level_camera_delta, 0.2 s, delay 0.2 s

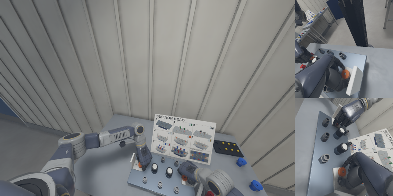R 209 672 224, 14 99 5, -65 5 76, 20, tips 14 22 124, 15 71 126, 6 44 71, -10 40 64, -22 40 57. L -40 671 288, -15 99 4, -53 -11 84, 20, tips 15 -22 124, 15 -72 126, 6 -43 71, -10 -42 63, -22 -40 57. Base. Camera 767, 0 54 84, 100 0 0

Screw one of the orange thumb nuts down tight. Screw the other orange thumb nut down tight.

R500501498507492501499t500500500i500500500m500499503r500500502l501500502 L500499499514404496499t499500500i500500500m500500503r500501502l501500502 B500500500
